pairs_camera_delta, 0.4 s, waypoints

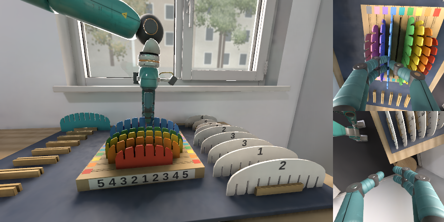R 359 -72 127, 1 96 27, 20 -27 94, 19, tips 0 -19 145, 12 18 147, -12 18 147. L -58 20 368, -6 96 28, 14 28 -95, 0, tips 0 8 145, 12 -8 146, -12 -7 146. Base. Head 12 12. Camera 220, 0 -98 -21

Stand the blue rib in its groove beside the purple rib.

R: position x=+0 y=+0 z=+0 grip=+1 thumb thumb_x=+0 thumb_y=+0 thumb_z=+1 index index_x=+0 index_y=+0 index_z=+0 middle middle_x=+0 middle_y=+0 middle_z=+0 | L: position x=+1 y=+7 z=+2 rotation rx=+0.5 ry=+0.2 rz=-0.8 grip=+1 thumb thumb_x=+0 thumb_y=-7 thumb_z=-3 index index_x=+0 index_y=+5 index_z=-2 middle middle_x=+0 middle_y=+6 middle_z=-3 | base forward=+0 left=+0 turn_left=+0.0
